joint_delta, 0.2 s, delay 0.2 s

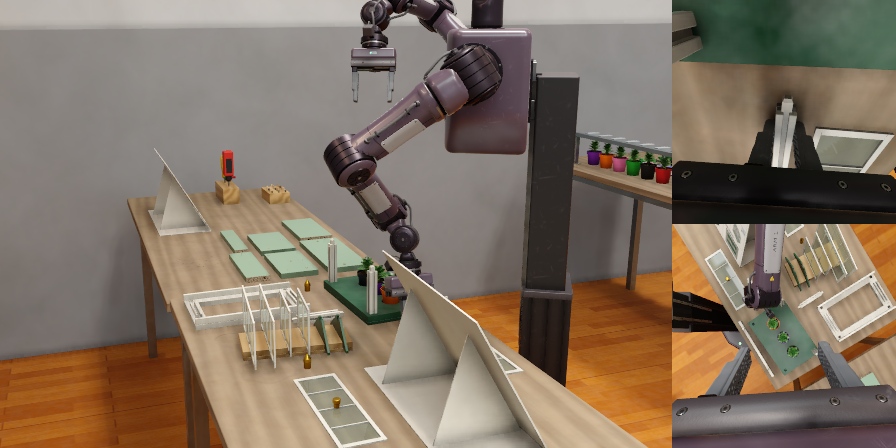R joints 133 54 -94 131 -73 43 84, 334 -97 543, -3 33 -94, 100 10 0, 74. L joints 56 10 -125 91 -65 -27 120, 198 90 17, -14 23 -96, -84 -54 0, 20. Torso joints 920. Base. Camera -29 1832 732, 22 -94 -26, -97 -23 -1

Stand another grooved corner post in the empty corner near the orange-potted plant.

L507504506518487499512481 B500500500
